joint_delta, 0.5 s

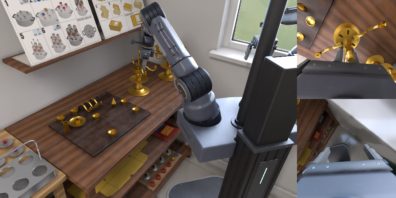R joints -9 -17 -5 130 -30 56 26, 307 -271 304, 25 -5 -97, -17 -99 0, 110. L joints 9 46 10 76 -40 61 -93, 581 280 174, 6 13 -99, 93 -36 0, 20. Torso joints 539. Base. Camera -704 604 799, 81 -23 -54, -25 -97 3

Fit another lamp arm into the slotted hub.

L493482504502506519499498 B500500500
